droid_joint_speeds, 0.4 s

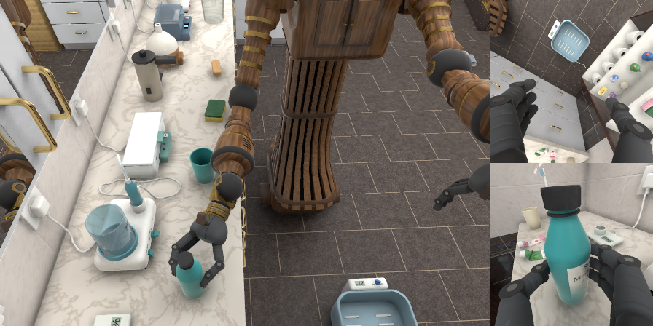R joints 32 15 60 -31 -24 135, 823 -474 937, 88 -40 -26, -41 -91 1, 50, tips 0 -37 145, 23 30 146, 0 31 146, -23 31 146. L joints 71 -6 39 0 -103 -143, 776 153 1059, 12 -4 -99, 85 52 8, 110, tips 0 64 145, 23 -63 146, 0 -63 147, -23 -62 147. Torso joints 781. Camera 1139 -357 1699, -65 2 -76, 4 100 0

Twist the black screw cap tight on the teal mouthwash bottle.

[0.01, 0.00, -0.02, -0.01, 0.01, 0.01, 0.72, 0.000, 0.000, 0.000, 0.000, 0.000, 0.000, 0.000, 0.000, 0.000, 0.000, 0.000, 0.000, 0.02, -0.01, -0.04, 0.00, 0.02, 0.00, 0.13, 0.000, 0.000, 0.000, 0.000, 0.000, 0.000, 0.000, 0.000, 0.000, 0.000, 0.000, 0.000, 0.000]
